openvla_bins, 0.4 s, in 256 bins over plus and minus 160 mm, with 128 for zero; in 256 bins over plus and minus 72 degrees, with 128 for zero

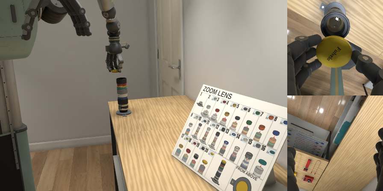R -214 -159 737, 4 97 24, 77 -19 61, 126, tips 0 -75 145, 23 74 147, 0 74 147, -23 74 147. L -151 -147 1648, 5 97 24, 57 17 -80, 54, tips 0 34 144, 23 -30 146, 0 -37 147, -23 -29 146. Base. Camera 1363, -5 -97 -24

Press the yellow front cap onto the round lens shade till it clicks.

128 128 128 128 128 128 255 128 128 128 128 128 128 128 128 128 128 128 128 137 131 135 130 127 130 79 128 128 128 128 128 128 128 128 128 128 128 128 128 128 128
